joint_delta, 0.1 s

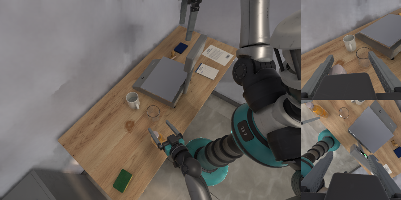R joints 10 127 26 97 -44 115 -156, 234 -325 573, 0 0 -100, 0 -100 0, 80. L joints 63 42 -92 125 -159 25 -143, 358 -104 246, 36 -85 -40, -93 -33 -13, 80. Torso joints 298. Camera 389 118 893, -1 -50 -87, -99 12 -6

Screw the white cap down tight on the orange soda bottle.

R501502500498501501499500 L519493486491539494507500
